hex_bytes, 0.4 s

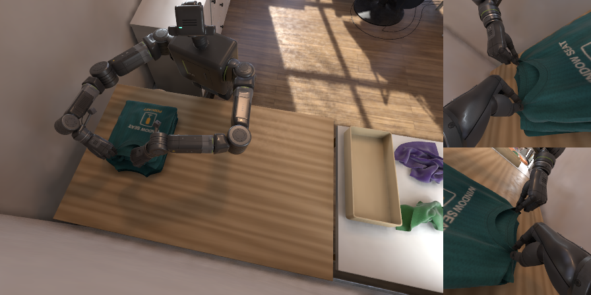R -507 962 399, 5 100 -2, 87 -5 -49, 0, tips 15 38 125, 18 52 126, 6 45 63, -10 43 56, -22 42 51. L -359 962 365, -5 100 0, 100 5 6, 0, tips 14 -40 126, 17 -51 125, 6 -45 63, -10 -43 56, -22 -42 51. Base. Camera 1070, -1 92 40, 100 1 0

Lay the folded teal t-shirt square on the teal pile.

7A581F80E7E18047FFFF480080080080080080080080080080080080080080080079F7ED80F8257F8801FFF800800800800800800800800800800800800800800800800800800
